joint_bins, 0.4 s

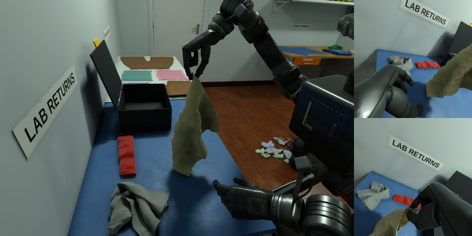R joints 147 24 -111 78 104 -72 62, 585 -88 387, 5 17 -98, 99 -13 3, 0, tips 15 41 123, 16 55 124, 6 45 63, -10 43 56, -22 42 51. L joints 100 67 -96 113 96 -20 60, 526 138 160, -2 -85 -53, -100 2 0, 28, tips 15 -17 124, 15 -77 125, 6 -43 74, -10 -40 66, -22 -39 59. Torso joints 188. Base. Camera 749 437 577, -19 -82 -53, -98 19 5

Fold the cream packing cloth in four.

123 117 124 106 127 118 135 0 128 128 128 128 128 128 128 128 128 128 128 128 128 128 128 121 117 136 116 149 130 109 75 128 128 128 128 128 128 128 128 128 128 128 128 128 128 128 128 128 128 128
